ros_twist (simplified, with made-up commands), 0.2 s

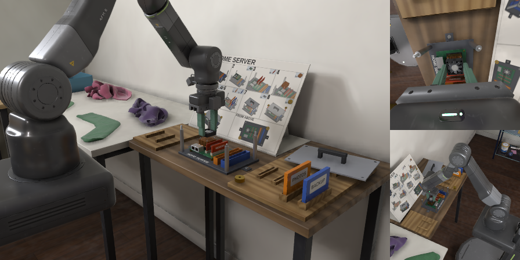R 558 29 75, 0 0 -100, 100 6 0, 39. Base. Camera -114 -820 446, 56 76 -32, 80 -60 -2

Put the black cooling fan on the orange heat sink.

twist: {linear: {x: -0.003, y: 0.000, z: -0.018}, angular: {x: 0.00, y: 0.00, z: 0.00}}
gripper: {position: 0.036}
cmd_vel: {linear: {x: 0.000, y: 0.000}, angular: {z: 0.00}}
